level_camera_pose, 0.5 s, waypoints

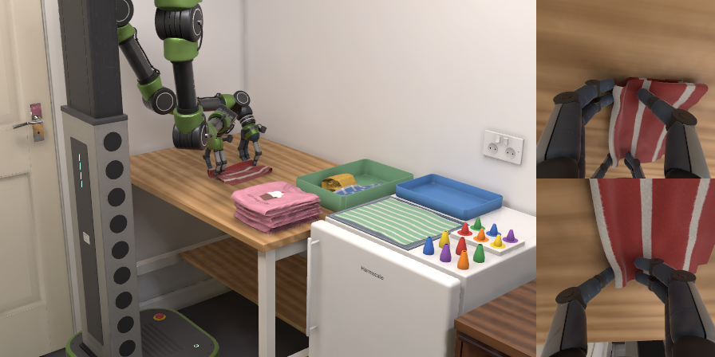R -210 929 2768, 0 100 -1, 64 0 -77, 25, tips 0 -21 145, 12 21 146, -12 20 146. L -73 928 2885, 0 100 0, 64 0 -77, 31, tips 0 25 146, 12 -24 147, -12 -23 147. Base. Camera 956, 0 33 94, 100 0 0
R448732942500600499564500423025t500500500i500500500m500500500 L482732971500600500564500423031t500500500i500500500m500500500 B500500500

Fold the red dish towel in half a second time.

R445718940500600499564500423030t500497501i500503500m500503501 L479718969500600500564500423030
